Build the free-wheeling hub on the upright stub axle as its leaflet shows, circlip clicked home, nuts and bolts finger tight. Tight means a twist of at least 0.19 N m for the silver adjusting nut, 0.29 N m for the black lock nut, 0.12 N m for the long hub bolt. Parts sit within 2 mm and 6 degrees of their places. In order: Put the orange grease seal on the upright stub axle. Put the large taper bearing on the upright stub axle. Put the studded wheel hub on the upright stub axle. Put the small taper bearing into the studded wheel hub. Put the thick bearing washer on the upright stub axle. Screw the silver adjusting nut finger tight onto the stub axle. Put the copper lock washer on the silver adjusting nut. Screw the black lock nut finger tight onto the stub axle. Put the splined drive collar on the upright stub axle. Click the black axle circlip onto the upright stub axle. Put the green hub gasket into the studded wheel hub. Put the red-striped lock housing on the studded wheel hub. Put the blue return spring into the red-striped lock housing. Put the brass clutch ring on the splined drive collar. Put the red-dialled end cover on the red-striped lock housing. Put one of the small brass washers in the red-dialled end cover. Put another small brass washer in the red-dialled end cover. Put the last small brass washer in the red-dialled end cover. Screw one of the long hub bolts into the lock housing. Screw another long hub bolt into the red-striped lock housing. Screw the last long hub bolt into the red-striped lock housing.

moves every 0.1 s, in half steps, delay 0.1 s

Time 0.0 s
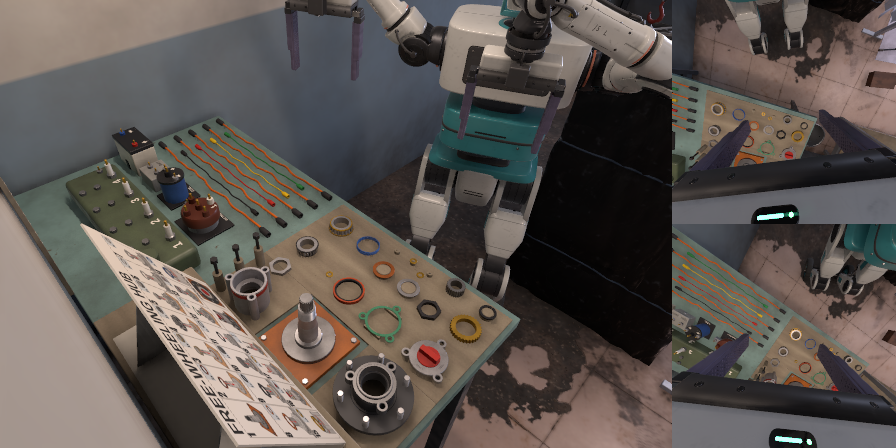C542 R495603486500600500593500464128e502557558 L580616438500600500593500464128e649580440

hold
R500494500 L500494500
R500482500e500482500 L500482500e500482500
R500464500e500464500 L500464500e500464500
R500452500e500454500 L500452500e498454501
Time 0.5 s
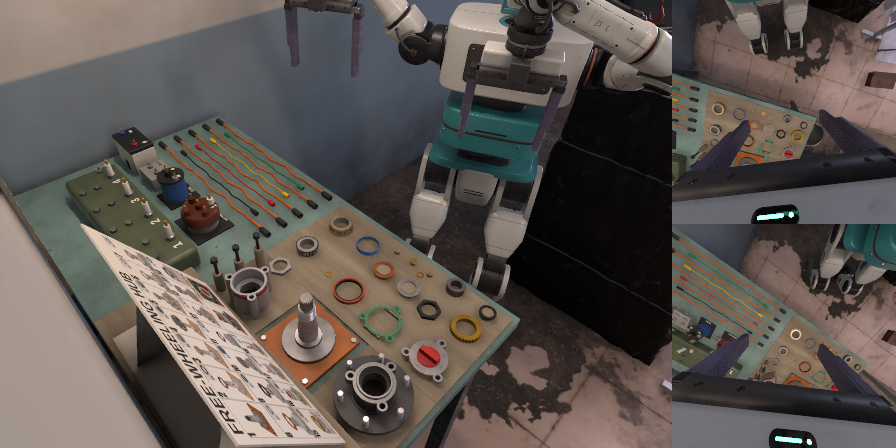C542 R495599486500600500593500464128e503553558 L580612438500600500593500464128e649576440

R500448500e502454499 L500448500e499452503
R500452500e502456499 L500452500e499454503
R500460500e500460500 L500460500e500460500
R500470500e497462503 L500470500e501466497
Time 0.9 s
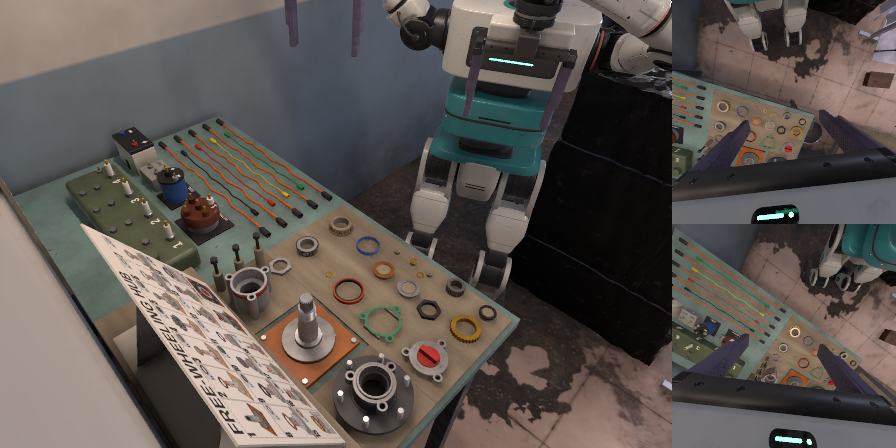C542 R495588486500600500593500464128e503543558 L580602438500600500593500464128e649566441

R500484500e497474503 L500484500e502478495
hold
hold
hold
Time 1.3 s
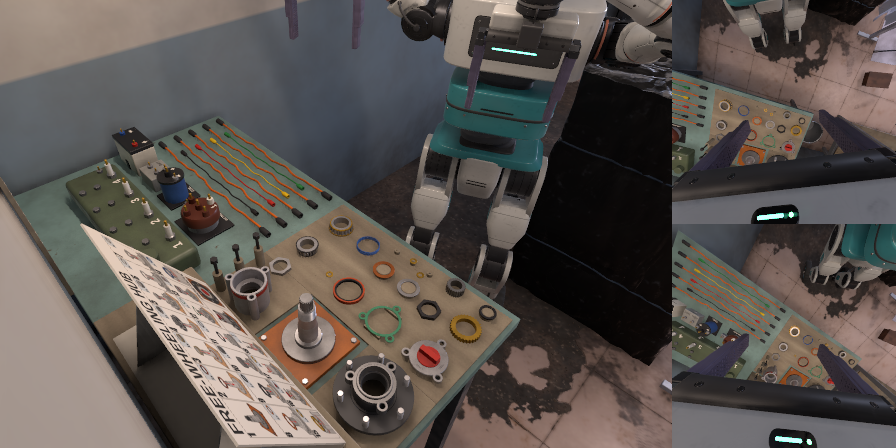C542 R495586486500600500593500464128e502540558 L580600438500600500593500464128e649563440

hold
hold
B505500496
B515500489
L497502499 B528500480
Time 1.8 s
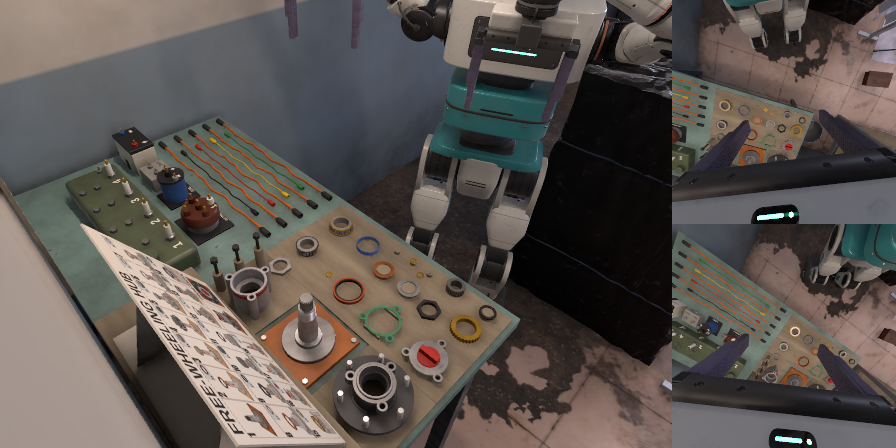C542 R494586486500600500593500462128e502540558 L578599437500600500593500463128e647563437

B540499471
B550498464
R497502499 B557498458
L496500499 B561497455
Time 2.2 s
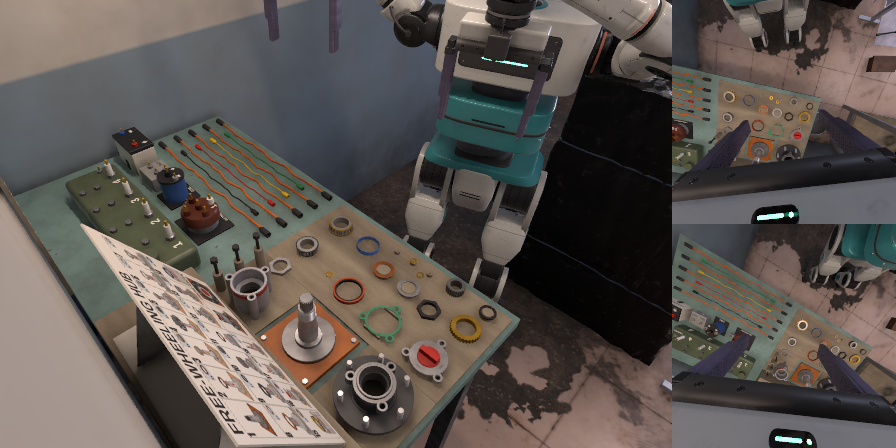C542 R480586480500600500588500453128e496540551 L559600422500600500588500453128e627563416

R498500501 B563497453
B563497454
B560498456
B554498460
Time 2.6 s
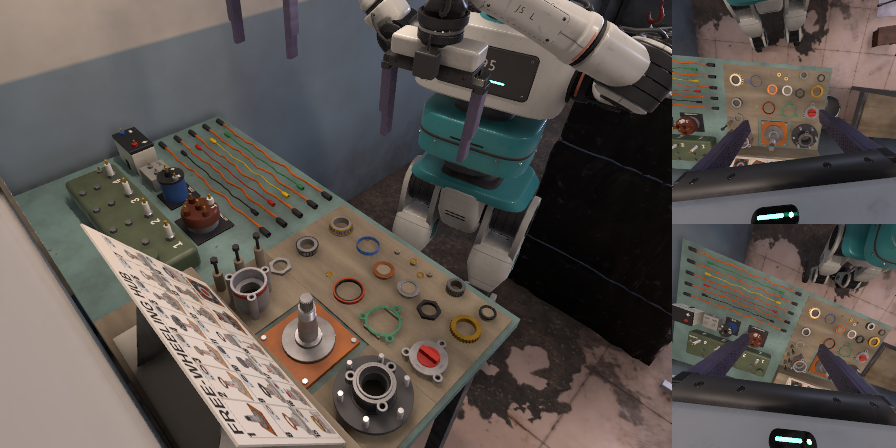C542 R461586475500600500581500441128e487540543 L530600407500600500581500441128e597563391

B545498466
L503498503 B535499473
B524500482
R504498499 L504498501 B511500492
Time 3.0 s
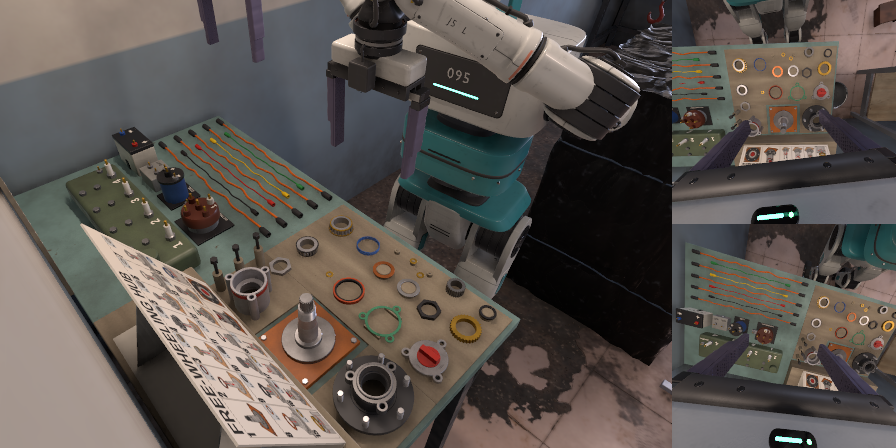C542 R449586474500600500576500434128e481540539 L513600400500600500576500434128e578563379

hold
hold
hold
hold
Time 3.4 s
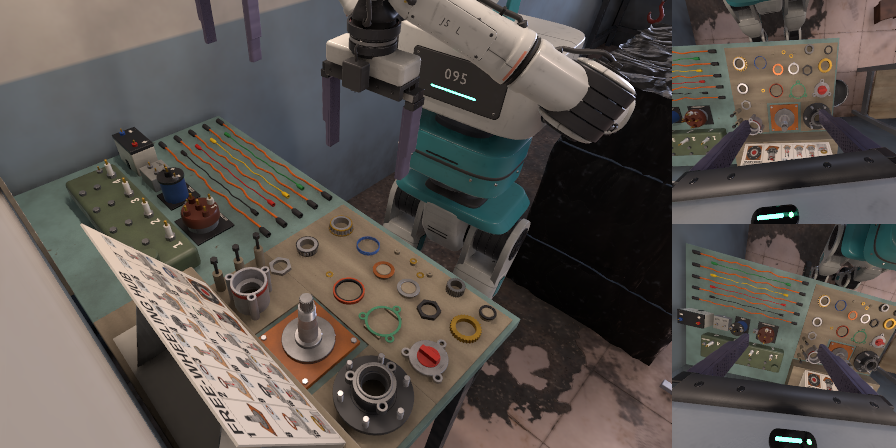C542 R449586474500600500575500434128e481540539 L513599400500600500575500434128e578563378

hold
hold
hold
hold
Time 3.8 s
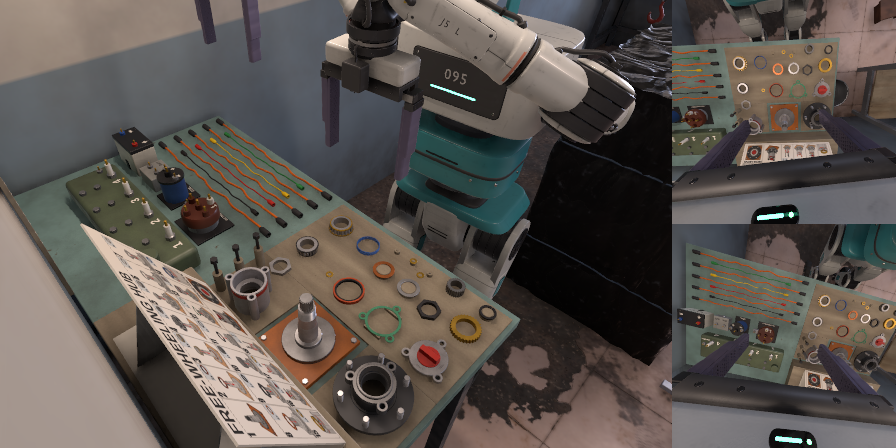C542 R449586474500600500575500434128e480540539 L513600399500600500575500434128e578563378

R499502503500502500500
R497504510500506500500
R494506521497510499500
R491508530497514497500
R489514537497518497500
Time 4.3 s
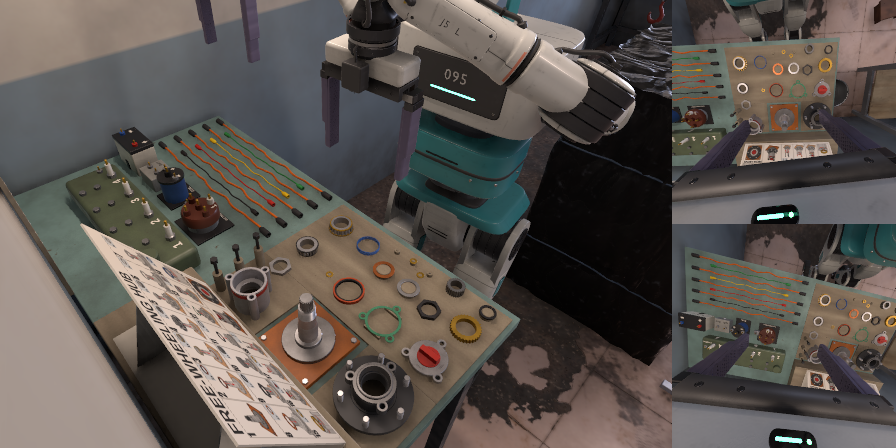C542 R448587477501600499572499430128e480542543 L513600399500600500575500434128e578563378

R491520541497520497500e505520540
R492526545494524496500e507526546
R493532549494526494500e502536550
R497540547492528490500e498544551
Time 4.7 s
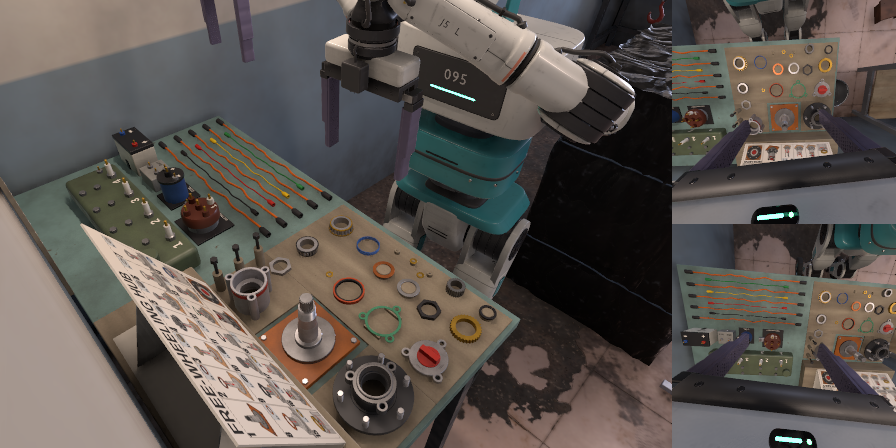C542 R446592486503600495559494419128e481548553 L513600399500600500575500434128e578563378

R502550542494528487500
R507558533494526487500
R515564525495524485500
R521568512494522483500
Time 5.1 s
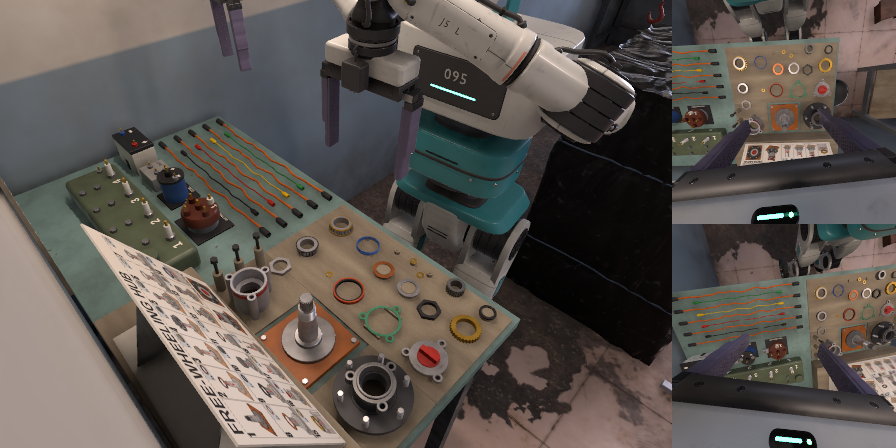C542 R447604495511599487540484410128e479562564 L513600399500600500575500434128e578563378

R528572497494520481500e483576525
R537572483495516480500e477582514
R544568468495510480500e473582503
R552564455498506482500e470578491
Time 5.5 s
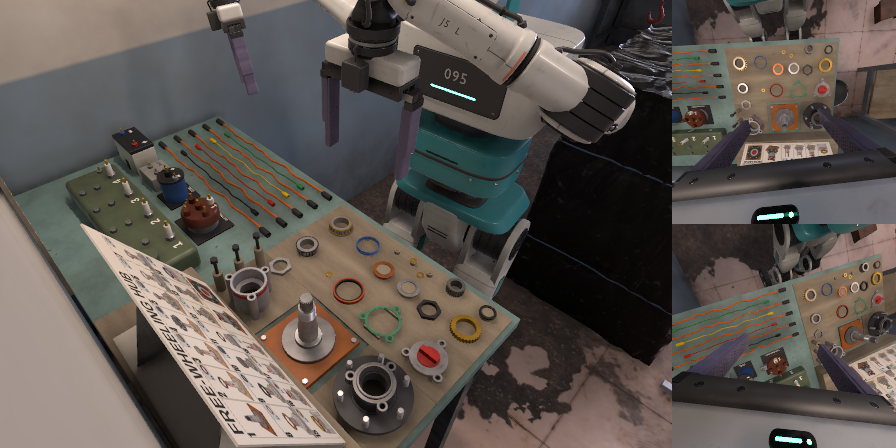C542 R454619493522596480524475406128e475579567 L513600399500600500575500434128e578563378

R559556444499500485500e462574475
R565548436501496489500e460572463
R570540434501492491500e459564453 Le500502500
R572534433501488496500e458550445
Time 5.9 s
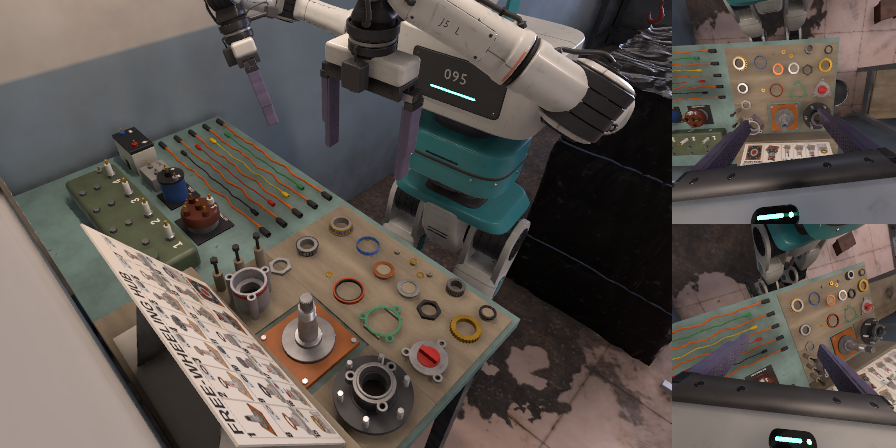C542 R467631480532593480522473406128e467595560 L513600399500600500575500434128e578563378

R575526434503484501500e457536436
R573522441504482505500e461522429
R567516450503478508500e465510429
R564516459502476512500e470498432
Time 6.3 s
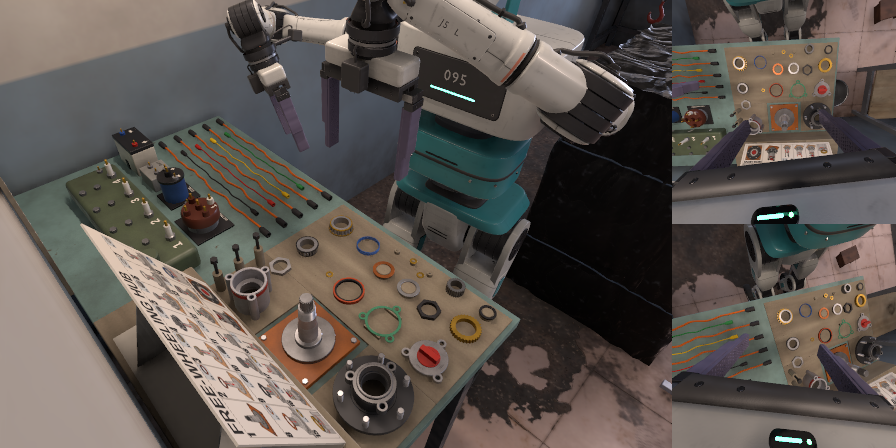C542 R483637467532594487534476409128e458600544 L513599399500600500575500434128e578563378

R559514467503478516500e474492429
R552512474501478516500e481480431
R544512481502478518500e483478438
R536512488502480518500e487472443
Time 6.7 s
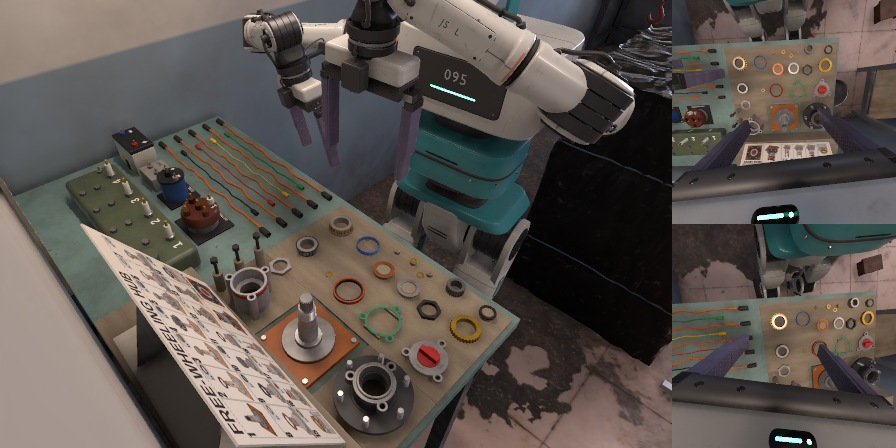C542 R496640460522597494552483416128e453597528 L513599399500600500575500434128e578563378

R527510493502482518500e493470449
R520508495501486516500e497468459
R516508499503488516500e497470461
R511506501503488514500e499476466
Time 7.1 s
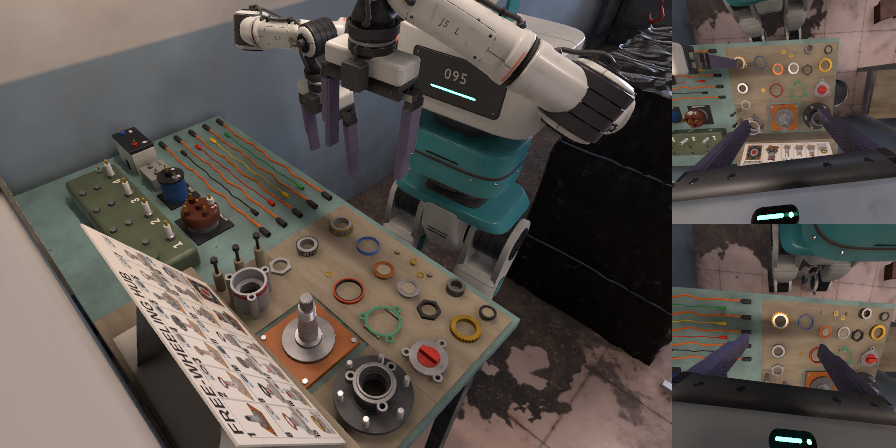C542 R501642459508600498564493423128e452590518 L513600399500600500575500434128e578563378

R507504502501492510500e501480478
R505504502501494508500
hold
R500500500501498502500
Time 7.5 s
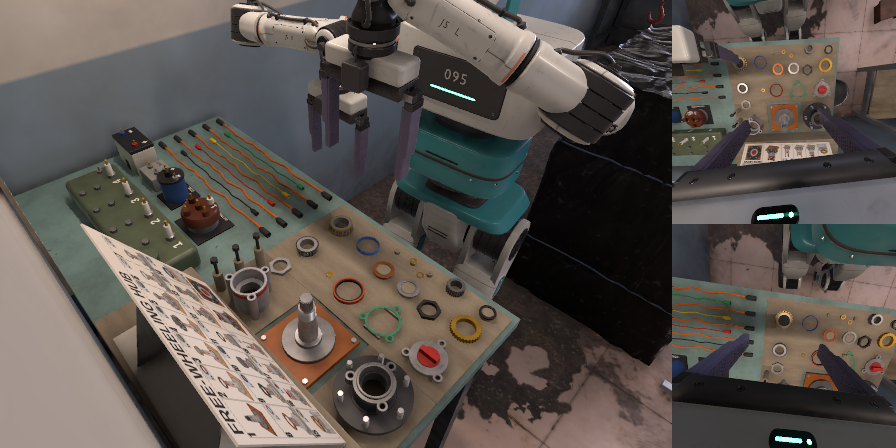C542 R503643459500600500568500427128e452587514 L513600399500600500575500434128e578563378

hold
hold
R503520501 L499528504e509498495
R503544503 L496558508500502500500e516496490
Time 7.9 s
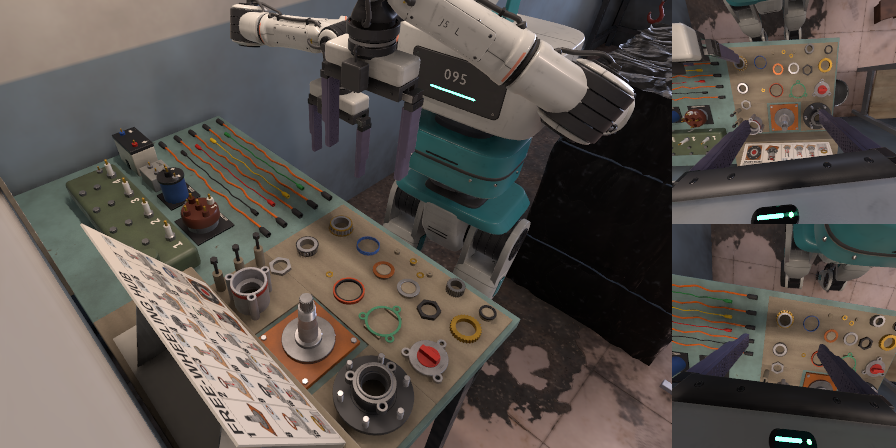C542 R503643459500600500569500427128e452588514 L513600400500600500575500434128e579563378

R503568503 L497584510500504500500e514508485
R506584504500500500460 L496600512500504500460e506530481
R506594504500500500460e499542504 L496610512500504500460e499546479
R506594504498500501460e502542506 L496610512502504499460e496548482
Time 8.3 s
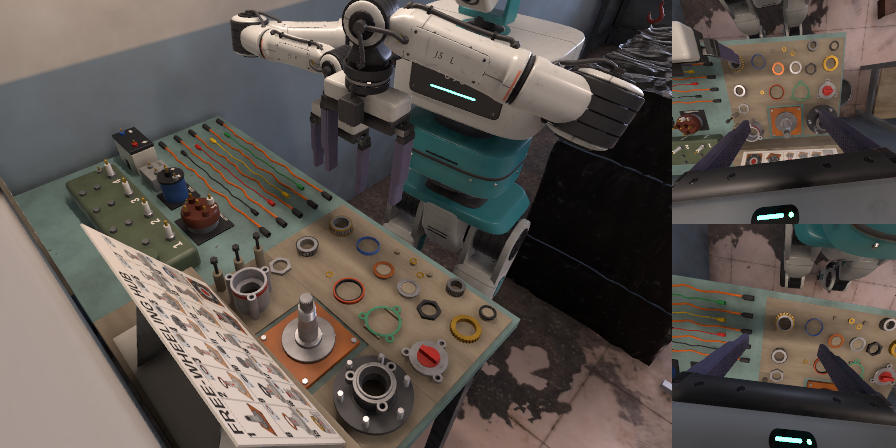C542 R504659460500600501569500427128e452596514 L512620402500600499574499432128e580569374

R506590504498500501460e502544506 L496608512502504499460e493552485
R506586504498500501471e503544503 L496608512500504500500e492554488
R503574503 L496610512501504502500e490556491
R503558503 L496610512501504502500e490554495
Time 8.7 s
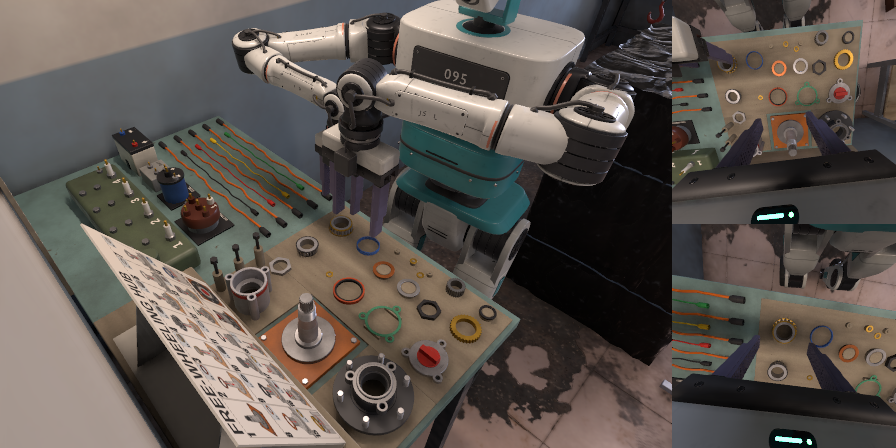C542 R505679461500600500569500427078e453605515 L511644404500600500572500430080e578580372

R503542501 L496610512500504500500e487552500
R503528501 L496608512500504500500
L496606512
R500502500 L498604511501504502500
